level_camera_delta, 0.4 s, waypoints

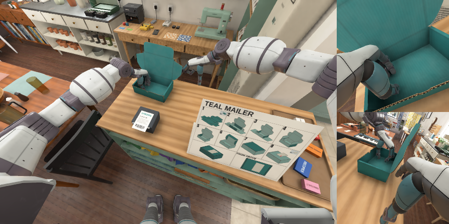R 138 547 637, -22 96 -16, -89 -13 43, 86, tips 21 -14 152, 21 129 153, 8 55 92. L -163 626 650, 11 99 -5, -39 0 -92, 31, tips 22 -32 152, 30 -84 154, 6 -83 152. Base. Head 0 56. Camera 648, 0 83 56, 100 0 0

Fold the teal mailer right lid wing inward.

R496501498501500499500t500500500i500500500m500500500 L498528499499500499485t499494500i500502500m500499502 E500500
